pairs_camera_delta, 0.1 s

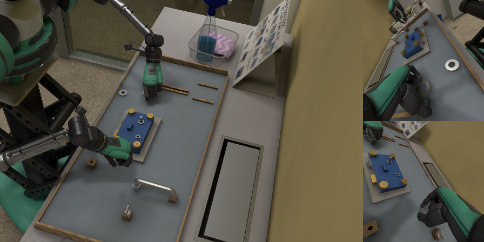R -196 129 1208, -8 69 72, 94 -20 29, 5, tips 15 32 125, 16 61 126, 6 44 74, -10 40 66, -21 39 60. L -138 -108 1581, -8 69 72, 1 -73 69, 32, tips 16 -14 108, 16 -79 109, 6 -44 75, -10 -40 67, -21 -39 60. Base. Camera 1838, 8 -69 -72

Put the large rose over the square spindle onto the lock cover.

R: position x=+0 y=+0 z=+0 grip=+1 thumb thumb_x=+0 thumb_y=+0 thumb_z=+0 index index_x=+0 index_y=-1 index_z=+0 middle middle_x=+0 middle_y=+0 middle_z=+0 ring ring_x=+0 ring_y=+0 ring_z=-1 little little_x=+0 little_y=+0 little_z=+0 | L: position x=+0 y=+2 z=+3 thumb thumb_x=+0 thumb_y=+0 thumb_z=+0 index index_x=+0 index_y=+0 index_z=+0 middle middle_x=+0 middle_y=+0 middle_z=+0 ring ring_x=-1 ring_y=+0 ring_z=+0 little little_x=-1 little_y=+0 little_z=-1 | base forward=+0 left=+0 turn_left=+0.0
